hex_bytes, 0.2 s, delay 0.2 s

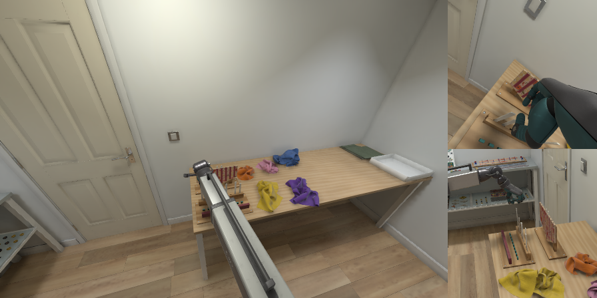R -143 683 705, 2 100 -6, -14 6 99, 3, tips 17 32 104, 18 64 104, 6 36 87, -8 31 79, -18 32 70. Base. Camera 1694, 0 51 86, 100 0 0

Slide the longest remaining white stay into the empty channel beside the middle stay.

7FF80B88D800800800F79800800800800800800800800800800800800800800800800800800
